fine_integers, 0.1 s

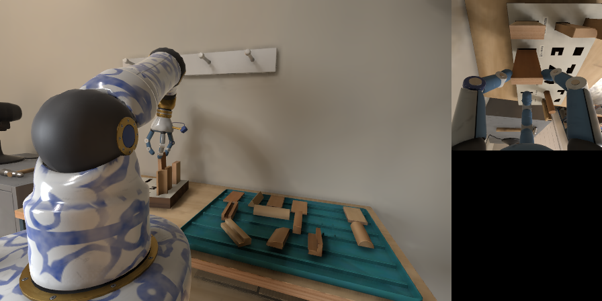R 608 313 159, -5 14 -99, -96 27 9, 48, tips 0 -35 147, 30 18 147, -22 13 145. Base. Camera -145 -261 314, 93 35 -15, 35 -93 3
60772,31257,15861,-18587,24620,2232,4823,0,-3509,14653,3032,1819,14677,-2227,1322,14461,0,0,0

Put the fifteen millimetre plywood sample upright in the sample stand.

60724,31202,15859,-18588,24623,2229,3358,0,-2897,14524,2300,967,14407,-2204,1300,14450,-14,5,-2
